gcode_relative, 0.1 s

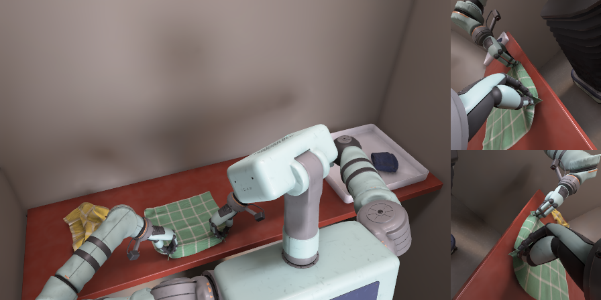R 400 41 32, 0 0 -100, 10 99 0, 0, tips 13 35 103, 18 45 105, 4 40 105. L 400 212 32, 1 0 -100, -9 100 0, 0, tips 14 -41 104, 18 -53 105, 3 -46 106. Base. Camera -274 274 947, 73 -27 -63, -35 -94 -1

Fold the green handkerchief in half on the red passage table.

T1 G91 G1 X-2.3 Y0.4 Z-6.4
T2 G91 G1 X-2.7 Y-0.3 Z-6.8 A0.1 B0.1 C-0.1 S0.0
